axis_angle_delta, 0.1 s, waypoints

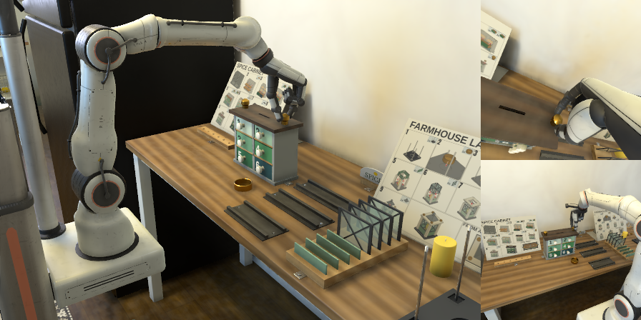R 663 -7 236, 1 0 -100, 97 -25 0, 8, tips 12 46 177, 31 86 177, 9 63 99, -14 59 88, -31 57 80. Base. Camera -218 -1162 694, 48 78 -39, 85 -53 -2

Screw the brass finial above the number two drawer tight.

position: -0.1 0.1 0.0; rotation: 0.30 0.20 -0.93 0.4; gripper: 0.0; thumb: 1.2 1.4 -0.4; index: -0.6 -1.3 -0.4; middle: 0.0 0.0 0.0; ring: 0.0 0.0 0.0; little: 0.0 0.0 0.0
base: 0.0 0.0 0.0
